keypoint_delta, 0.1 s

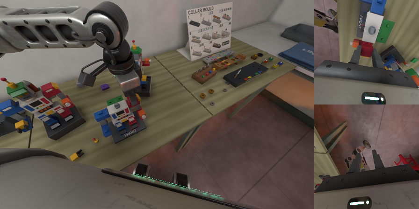R 529 274 117, -14 98 -15, 73 0 -69, 33. L -87 285 236, 1 100 1, -49 0 87, 31. Base. Head 12 54. Camera 456, 0 81 59, 100 0 0

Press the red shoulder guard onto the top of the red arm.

R500500500 L501497501491500511506500485 B500500500
